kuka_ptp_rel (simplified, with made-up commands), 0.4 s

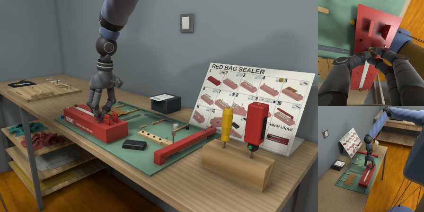R joints 85 28 -118 112 -59 -8 -31, 576 -54 93, -11 10 -99, -93 -37 7, 0, tips 0 -13 175, 15 15 178, -15 0 173. Torso joints 900. Camera 261 -917 406, 54 79 -30, 82 -57 0

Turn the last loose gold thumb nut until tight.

PTP_REL {A1 -1.77, A2 1.51, A3 2.28, A4 0.84, A5 -0.65, A6 -2.89, A7 16.07}
SET_middle({middle_x 0.0, middle_y 0.8, middle_z 0.9})
